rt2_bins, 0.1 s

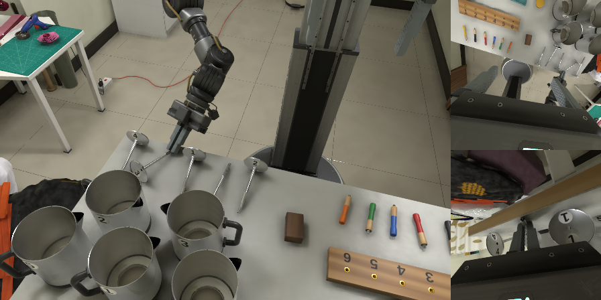R 378 -389 17, 68 -33 -65, 44 90 0, 7. L 504 -39 457, 0 0 -100, 0 -100 0, 110. Camera 945 -133 685, -66 -13 -74, -21 98 2

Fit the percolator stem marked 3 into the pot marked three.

0 129 128 139 122 129 132 255 128 128 128 128 128 128 0
